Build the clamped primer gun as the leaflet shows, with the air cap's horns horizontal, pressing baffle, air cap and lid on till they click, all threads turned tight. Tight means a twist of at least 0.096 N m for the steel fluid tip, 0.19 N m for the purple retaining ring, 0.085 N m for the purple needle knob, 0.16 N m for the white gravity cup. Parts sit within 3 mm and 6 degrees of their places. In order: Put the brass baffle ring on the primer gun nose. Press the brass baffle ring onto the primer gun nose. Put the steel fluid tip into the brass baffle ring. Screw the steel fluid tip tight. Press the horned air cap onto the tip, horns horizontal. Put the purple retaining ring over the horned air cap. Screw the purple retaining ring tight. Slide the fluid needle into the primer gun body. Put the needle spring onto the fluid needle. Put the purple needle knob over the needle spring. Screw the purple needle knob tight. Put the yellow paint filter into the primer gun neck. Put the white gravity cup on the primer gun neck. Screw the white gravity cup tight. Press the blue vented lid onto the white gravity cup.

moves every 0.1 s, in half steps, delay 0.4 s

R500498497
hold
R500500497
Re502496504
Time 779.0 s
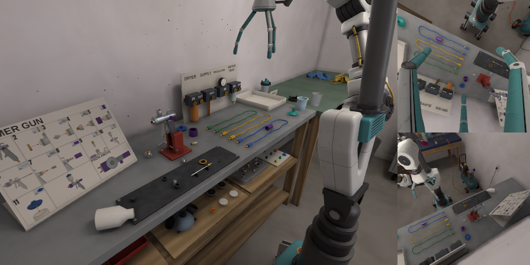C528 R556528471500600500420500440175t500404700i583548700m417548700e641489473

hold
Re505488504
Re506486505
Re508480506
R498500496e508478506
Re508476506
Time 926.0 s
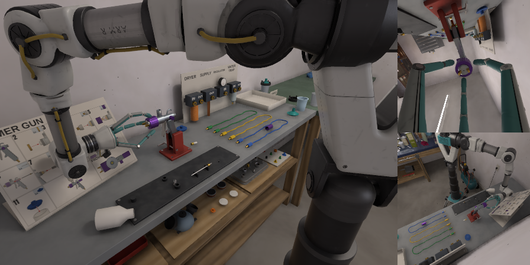C528 R443587433574500568455426549056t500466700i530517699m471517699e426503357

R534338475
R524340488
R515348494
R507364498
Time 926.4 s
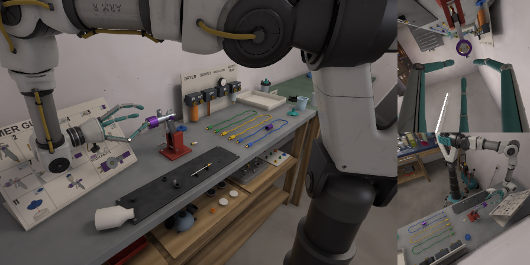C528 R443570424573500568455426549056t500466700i530517699m471517699e426482352

R503380500e532426481
R503400500
R504422501
R503448502
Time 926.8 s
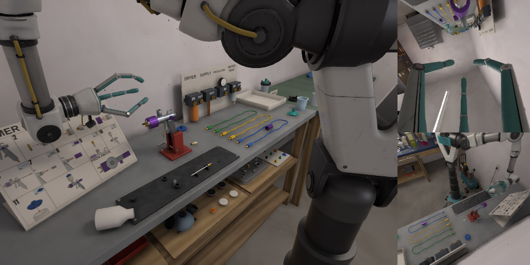C528 R446545422573501568455426549056t500466700i530517699m471517699e432461345

hold
hold
hold
hold
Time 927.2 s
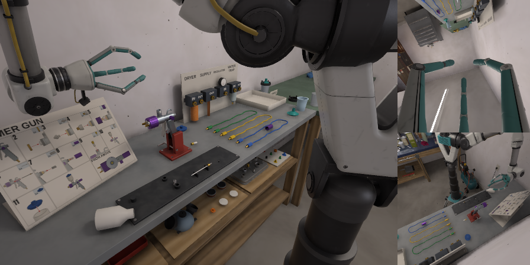C528 R446529422574501568455426550056t500466700i530517699m471517699e437451342

hold
B499500498
B496502492
B492504482
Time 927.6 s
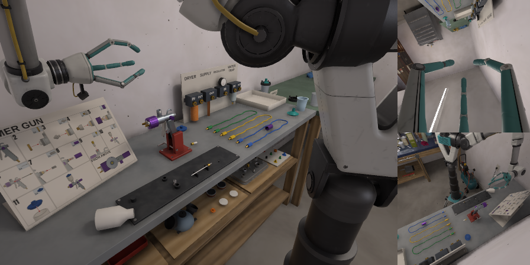C528 R446527422574500568455426549056t500466700i530517699m471517699e437451342

B488507472
R509496504 B484509463
B480511455
B476513447
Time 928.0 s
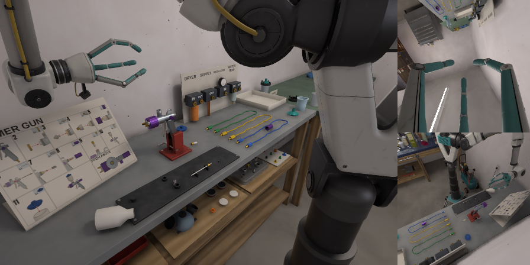C528 R449528426575500566456426550056t500466700i530517699m471517699e439451347

B473515440
B471516434
B469517428
B467519423
